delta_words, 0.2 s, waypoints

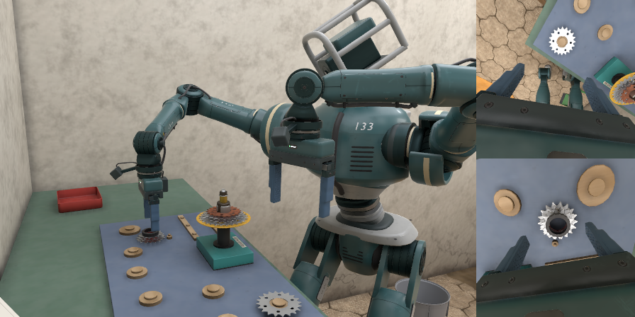R -231 377 1015, 0 100 -1, -37 1 93, 96. L 111 225 696, -1 100 0, -70 -1 72, 100. Base. Camera 445, 0 20 98, 100 0 0

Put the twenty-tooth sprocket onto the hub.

R right 26 up 51 near 13 ccw 1 L left 25 down 46 near 2 cw 10 B500500500
